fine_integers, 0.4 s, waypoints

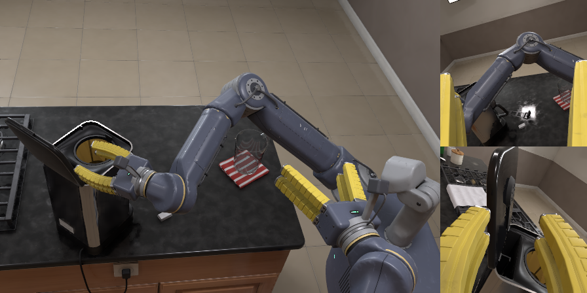R 782 -140 1425, 88 -46 -11, -41 -86 30, 51. L 320 52 1651, 29 -95 -7, -94 -27 -18, 110. Camera 589 623 2285, -11 -69 -71, -99 2 12
78209,-13958,142501,20210,-1771,16710,5083,31976,5152,165119,14110,-12584,15048,11012

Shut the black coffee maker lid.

82353,-12155,143614,19806,-3295,15424,5009,31984,5147,165114,14098,-12576,15051,11020
